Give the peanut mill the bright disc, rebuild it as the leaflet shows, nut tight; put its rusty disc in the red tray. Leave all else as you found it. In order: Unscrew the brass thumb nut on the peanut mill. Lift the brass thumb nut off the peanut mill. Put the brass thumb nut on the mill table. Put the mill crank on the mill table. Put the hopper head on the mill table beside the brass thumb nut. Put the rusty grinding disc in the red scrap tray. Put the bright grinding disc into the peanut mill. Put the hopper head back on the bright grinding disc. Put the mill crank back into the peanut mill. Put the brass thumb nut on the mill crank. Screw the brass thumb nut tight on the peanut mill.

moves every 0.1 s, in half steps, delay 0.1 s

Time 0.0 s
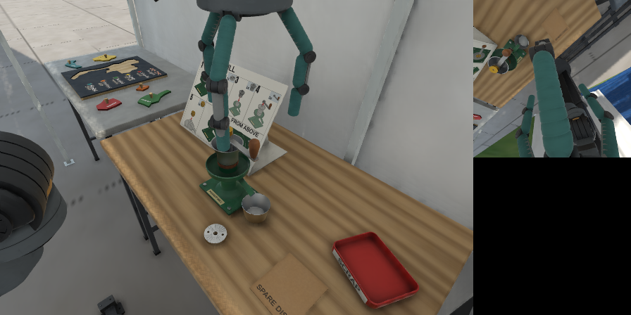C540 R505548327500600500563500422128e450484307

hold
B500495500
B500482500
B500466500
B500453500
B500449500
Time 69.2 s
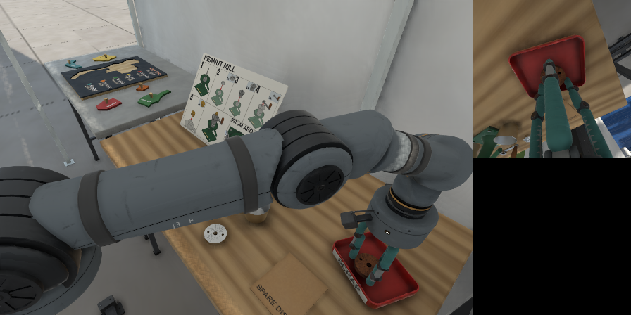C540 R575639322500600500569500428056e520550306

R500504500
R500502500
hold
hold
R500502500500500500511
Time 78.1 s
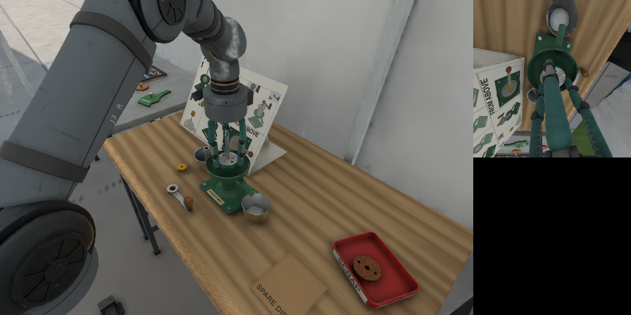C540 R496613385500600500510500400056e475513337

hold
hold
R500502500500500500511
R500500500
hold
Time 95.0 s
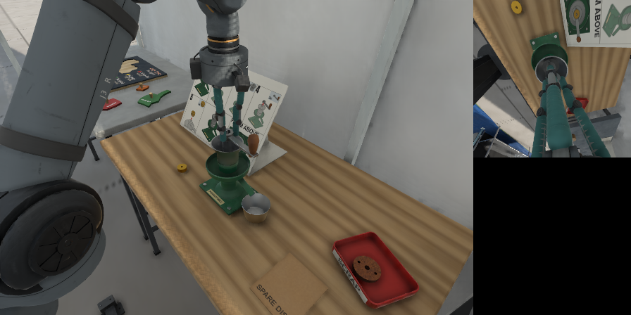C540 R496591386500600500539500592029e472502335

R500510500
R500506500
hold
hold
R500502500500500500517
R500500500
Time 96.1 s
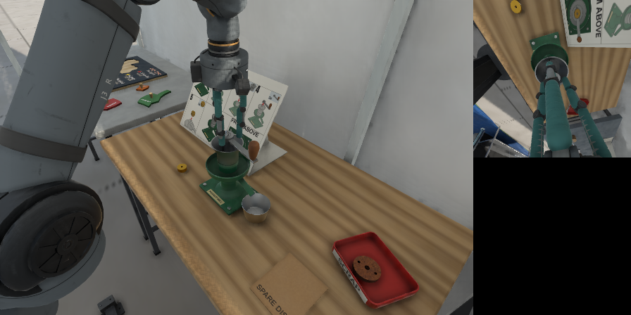C540 R497591386500600500539500592046e472502334

R463448524500510500500
R436478540498512501500
R414512552498516501500
R405548556498518501500
R409570555500516500500
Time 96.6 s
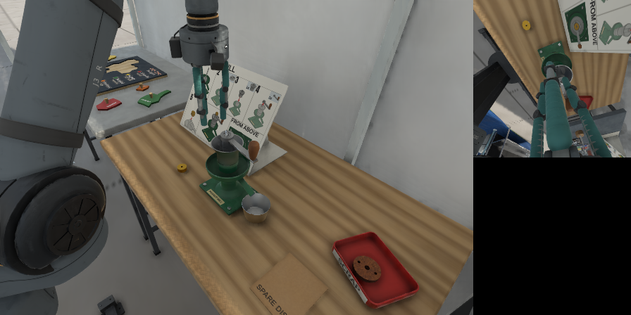C540 R484583393500600500548500588046e465499339

R420586550500516500500e467542548
R429596544502518499500e471552547
R439608537502518501500
R450614530502516501500
R464616522502514501500
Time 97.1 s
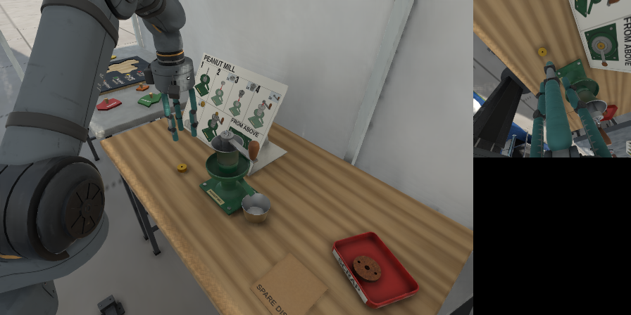C540 R463607406500600499562501579046e456511353

R475608517502512501500
R488586509502510501500
R497558503502506499500
R502528499
hold
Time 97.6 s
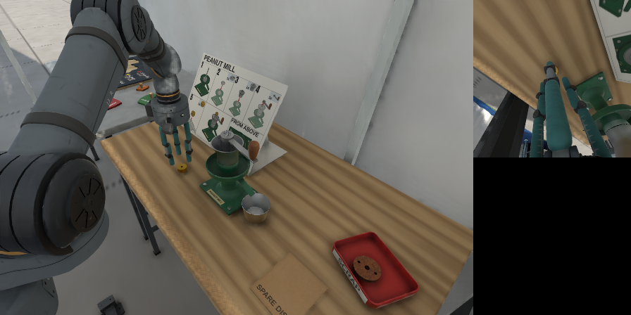C540 R457632410500600499570501572046e453525362

R500500500502500501500
hold
hold
R502520499
R501540498500502500500
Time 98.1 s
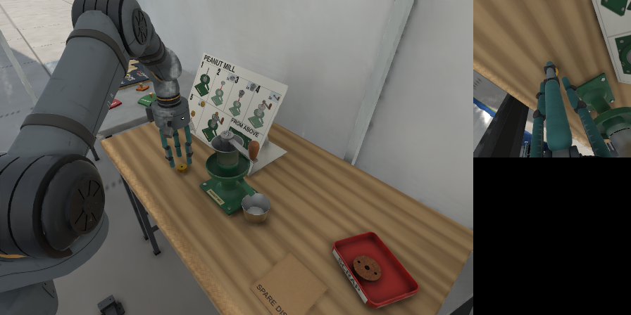C540 R457633410500600500570500572046e454525362

R501542498
R500530500
R500514500
hold
R500500500
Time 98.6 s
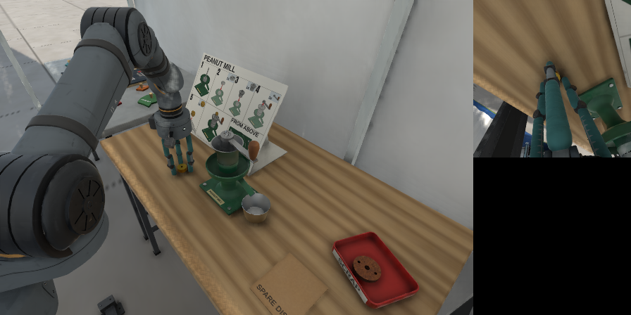C540 R457641410500600500570500571046e454531364

R500500500500500500477
hold
R500500500
hold
hold
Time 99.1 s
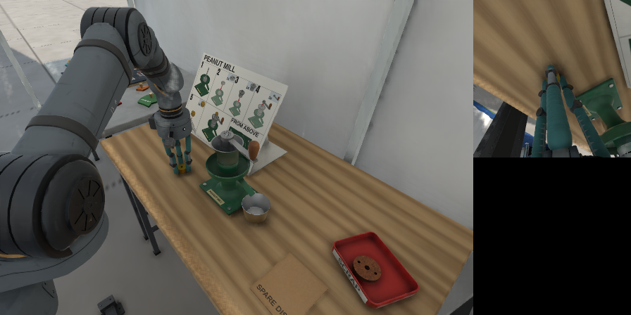C540 R457641410500600500570500571030e454531364

hold
R500500500500500500492
hold
hold
hold
hold
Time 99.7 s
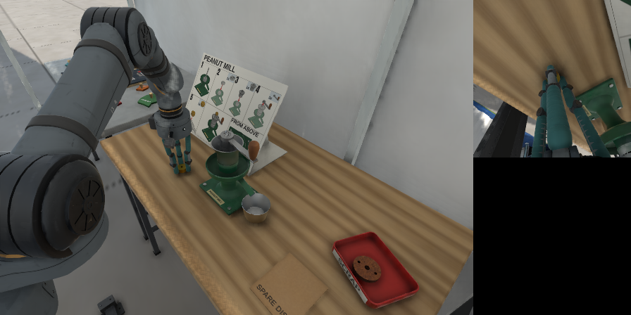C540 R457641410500600500570500571029e454531364

hold
hold
R500478500500496500500
R502450499500490500500
R505416497500482500500
R511392493498476501500
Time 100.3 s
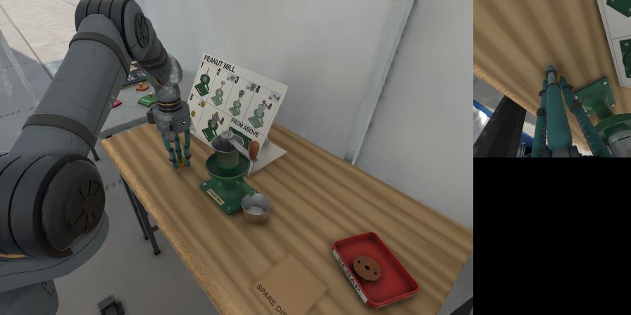C540 R458634410500600501566500575029e454527362

R519380487498468501500e510434458
R530378482498462499500
R542382472498460499500
R553388467498458501500
R568400459498456501500
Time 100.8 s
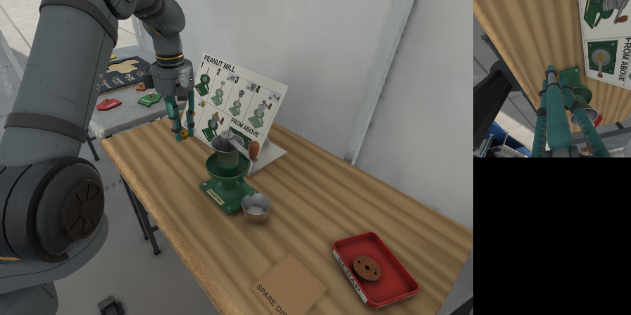C540 R465602405500600501539499592029e456509351

R578410452498456499500
R589426445498458499500
R596442441498460499500
R593470444498464501500
R579494454500470500500
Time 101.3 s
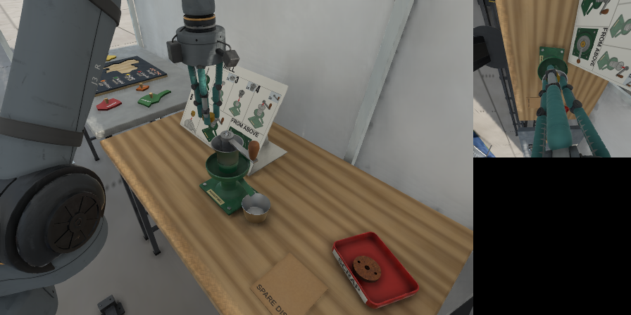C540 R487582391500600500501500600029e465499338

R549512473499480498500
R521522486499488498500
R503516497499494498500
R500506500
hold
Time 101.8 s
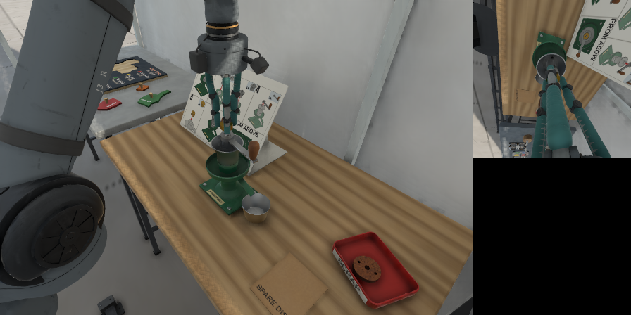C540 R496585385500600500487500599029e471499334

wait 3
R500502500
R500504500
R498508501
R498508501
R500510500
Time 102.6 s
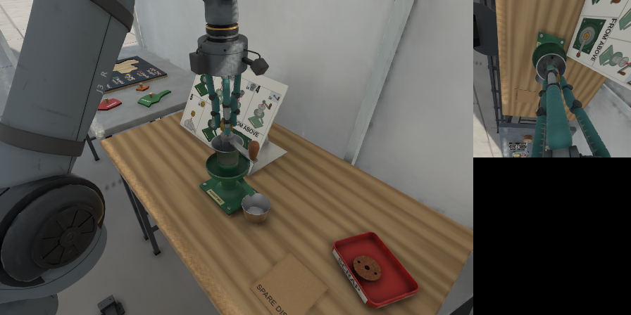C540 R496586385500600500487500599029e471499334

R500508500
R500508500
R500508500
R500508500
R500508500
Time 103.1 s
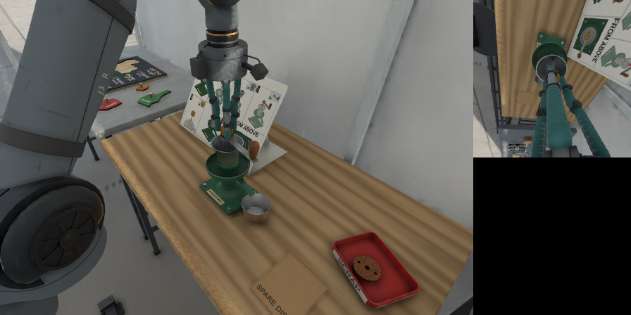C540 R496588385500600500487500599029e471500334

R500500500
hold
hold
hold
hold
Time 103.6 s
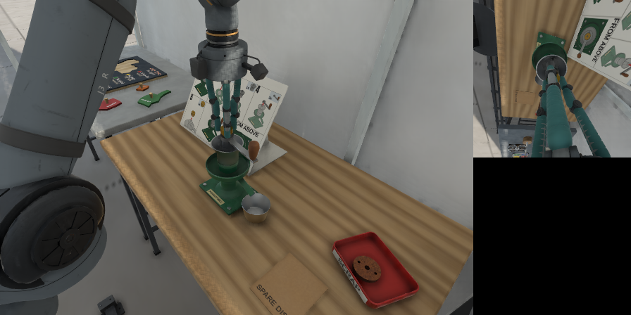C540 R496588385500600500487500599029e471500334

hold
R500500500500532500500
R500502500500568500500
R501502502500592500500
R501502502501606502500
R501502502501610502500
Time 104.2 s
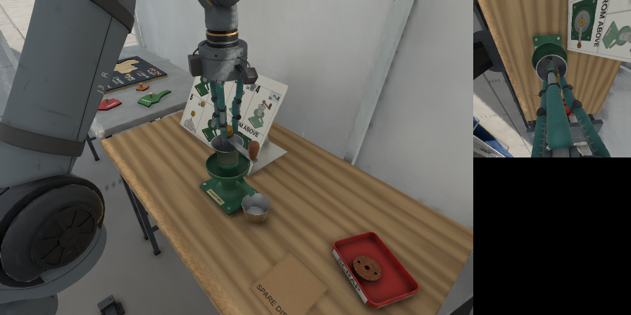C540 R496588385500600500530500596029e471500335

R500502500500612500500
R500502500501614502500
R500502500501612502500
R500502500501610502500
R500502500501612502500e503504497
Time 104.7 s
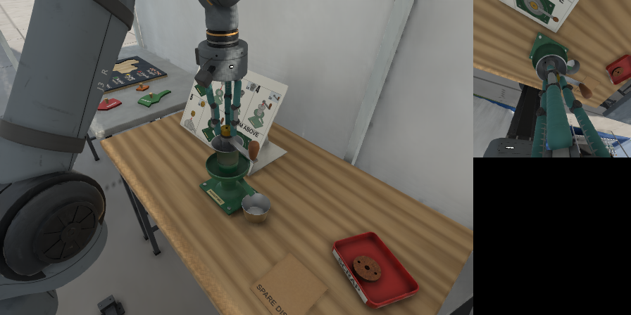C540 R496588385500600500597500523029e471499335

R500502500501612502500
R500502500501612502500
R500502500500610500500
R500502500500612500500
R500502500501612502500
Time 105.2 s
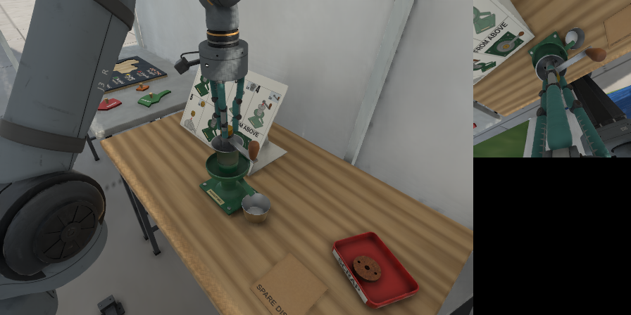C540 R497588385500600500576500435029e471499335

R500502500500614500500
R500502500500612500500
R500502500502610499500e501502496
R500502500500612500500
R500502500500612500500
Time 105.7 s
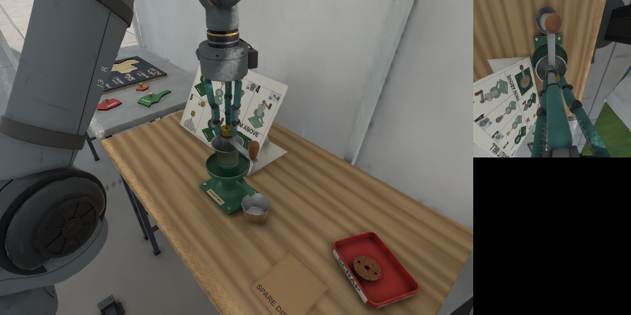C540 R497588385500600500472500404029e471499335

R498502501500610500500
R498502501500612500500
R498502501500612500500
R498502501500612500500
R498502501500610500500
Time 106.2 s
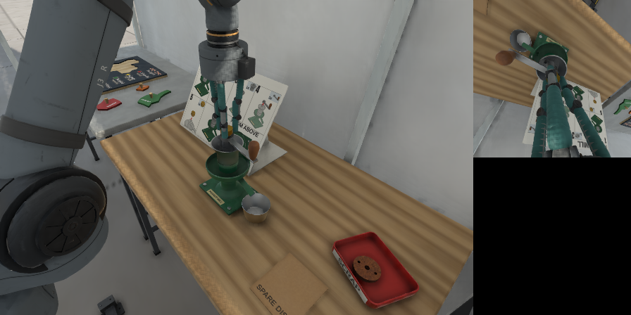C540 R496588385500600500403500476029e470498336

R498502501500596500510e501502498
R500502500500540500509
R502502501502476499500
R502500501502424499500
R500500500500394500500
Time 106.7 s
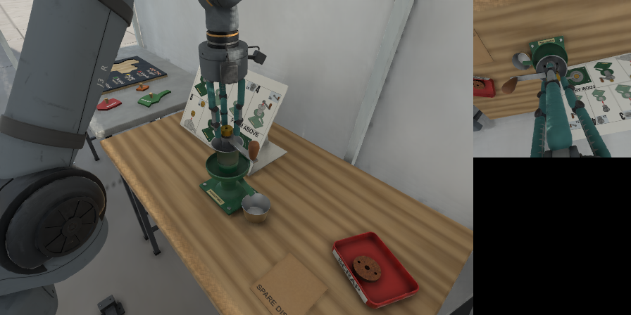C540 R496589385500600500404500527039e470498335

R500500500500384500500
R501500502500380500500
R501500502500380500500
R500500500500380500500
R498500501500380500500
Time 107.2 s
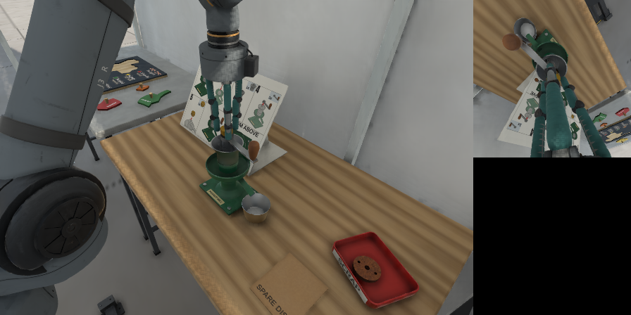C540 R497589386500600500429500430038e471498336

R498500501500380500500
R500500500500380500500
R500500500500380500500e503508495
R500500500500380500500
R500500500502382499500
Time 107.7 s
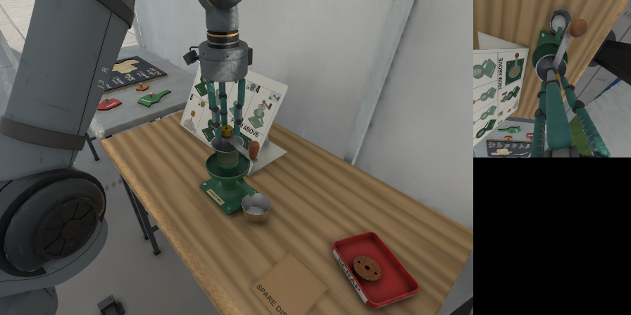C540 R496589386500600500521500402038e471499335

R500500500500380500500
R500500500500380500500
R500500500500382500500
R499500498500382500500
R499500498500382500500
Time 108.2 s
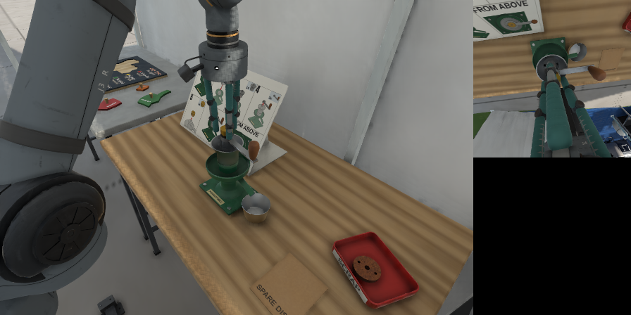C540 R496589386500600500599500486038e471499335

R499500498499382498500
R500500500499380498500
R500500500500380500500
R502500499500380500500
R502500499500382500500
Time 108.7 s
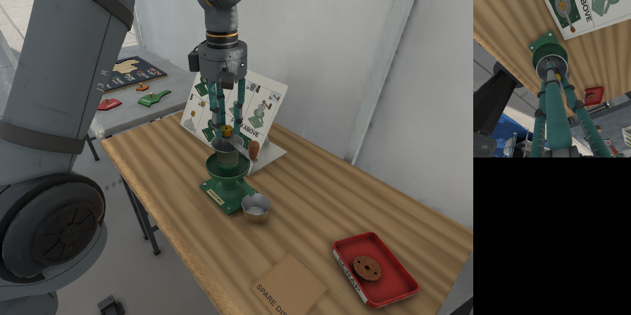C540 R496589385500600500556500583038e471499335

R500500500500386500500e503508497
R500500500499400498487
R500500500499458498500
R500500500500524500500
R500500500500578500500
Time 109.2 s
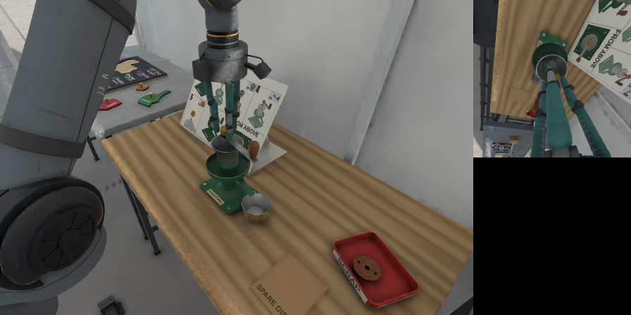C540 R496589385500600500474500597033e471500334

R499500498500606500500
R499500498501616502500
R498500499501620502495
R498500499501620502500
R498500499501620502500
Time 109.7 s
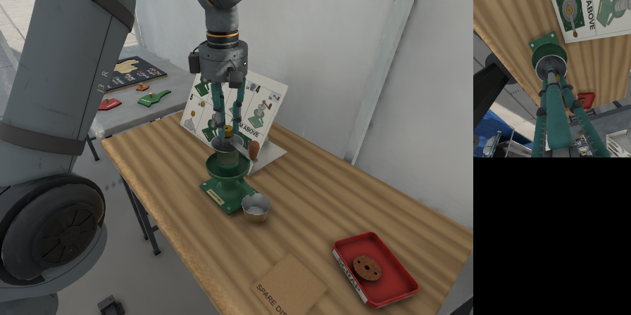C540 R496589385500600500561499579029e471499334

R498500499501620502500
R498500501501618502500e502504499
R498502501501620502500
R498502501501620502500
R498502501501618502500
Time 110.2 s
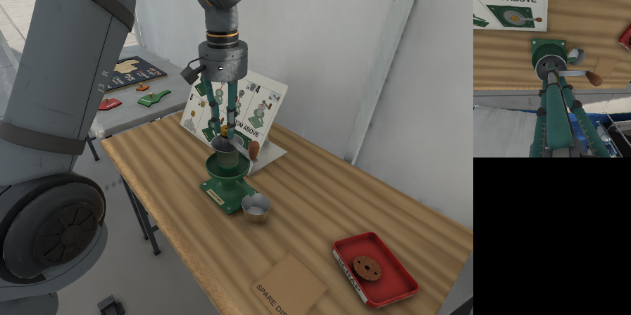C540 R497589385501600500600499491029e471499335

R499502502501618502500
R499502502501618502500
R499502502502618499500
R499502502502620499500e501502496
R501502502500620500500
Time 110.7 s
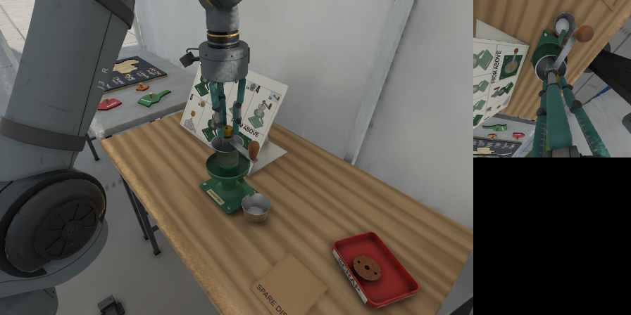C540 R496589385500600500525500403029e471499335

R501502502500620500500
R501502502502620499500
R501502502502618499500
R501502502500618500500
R502502501501620502500
